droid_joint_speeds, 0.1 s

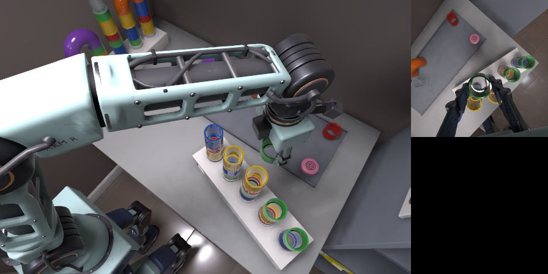R joints 18 18 -16 87 5 70 0, 475 -266 303, 8 -6 -99, -57 -82 0, 52. Torso joints 390. Base. Camera 223 -290 827, 32 29 -90, 60 -80 -5

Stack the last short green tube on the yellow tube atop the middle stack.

[-0.01, -0.08, -0.01, 0.11, -0.02, -0.03, -0.01, 0.66, 0.000, 0.000, 0.000, 0.00]
